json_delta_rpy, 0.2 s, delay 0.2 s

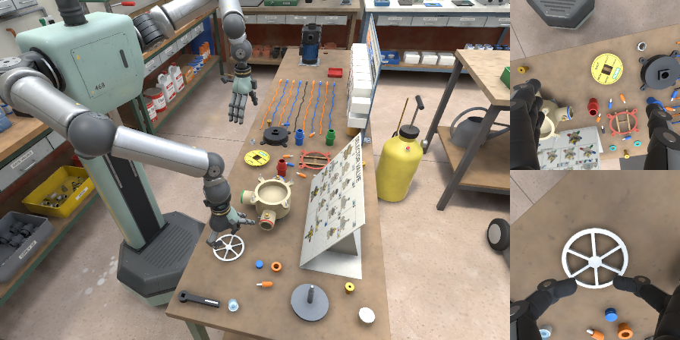R 620 -117 55, 1 1 -100, 25 97 1, 40, tips 0 -30 129, 23 103 129, 0 28 131, -23 103 129. L 454 304 286, 0 0 -100, 0 100 0, 126, tips 0 76 145, 23 -74 147, 0 -74 147, -23 -74 147. Base. Camera 1025 -551 857, -41 64 -65, 86 50 -5

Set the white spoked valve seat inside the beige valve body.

{"right": {"position": {"x": 0.1, "y": 0.3, "z": -15.5}, "grip": 0.31}}
